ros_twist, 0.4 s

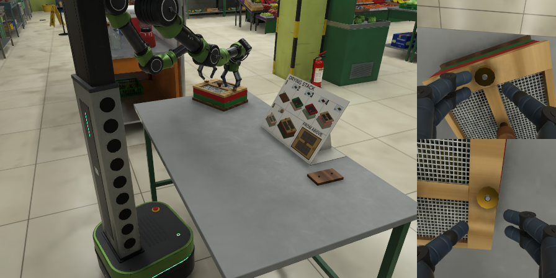R 668 65 138, 0 0 -100, 33 -94 0, 44, tips 0 -31 146, 12 29 147, -12 30 146. L 667 297 137, 0 0 -100, 96 -27 0, 37, tips 0 28 145, 12 -26 146, -12 -27 146. Base. Camera -498 -1351 746, 51 72 -46, 81 -58 -1

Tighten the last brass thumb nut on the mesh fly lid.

right_twist: {linear: {x: 0.051, y: 0.011, z: -0.004}, angular: {x: -0.01, y: 0.01, z: -0.63}}
right_gripper: {position: 0.044}
right_thumb: {thumb_x: 0.000, thumb_y: 0.000, thumb_z: 0.000}
right_index: {index_x: 0.000, index_y: 0.000, index_z: 0.000}
right_middle: {middle_x: 0.000, middle_y: 0.000, middle_z: 0.000}
left_twist: {linear: {x: 0.000, y: 0.005, z: -0.004}, angular: {x: -0.01, y: 0.00, z: 0.22}}
left_gripper: {position: 0.038}
left_thumb: {thumb_x: 0.000, thumb_y: 0.000, thumb_z: 0.000}
left_index: {index_x: 0.000, index_y: 0.000, index_z: 0.000}
left_middle: {middle_x: 0.000, middle_y: 0.000, middle_z: 0.000}
cmd_vel: {linear: {x: 0.000, y: 0.000}, angular: {z: 0.000}}
